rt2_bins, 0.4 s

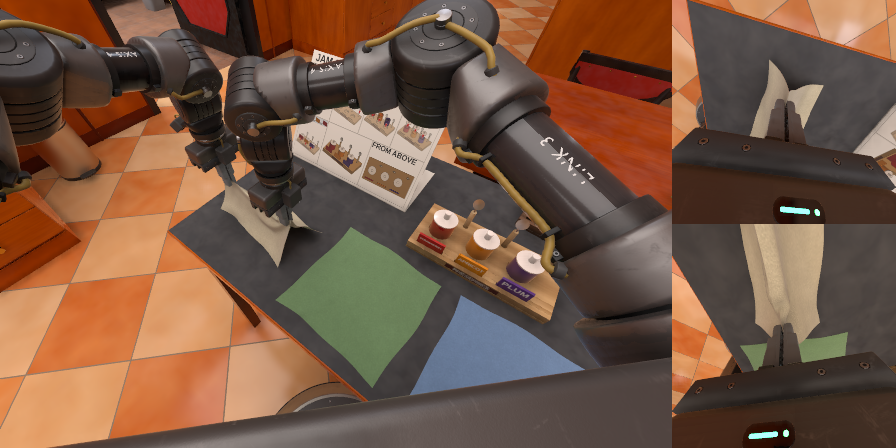R 516 55 106, 0 0 -100, 73 -68 0, 2. L 658 193 104, 0 0 -100, 73 -69 0, 2. Base. Head -7 53. Camera 124 -9 586, 60 -7 -80, -12 -99 0

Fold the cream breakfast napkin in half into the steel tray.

0 124 126 168 128 128 128 248 125 126 167 128 128 128 248 128 128 128 128 128
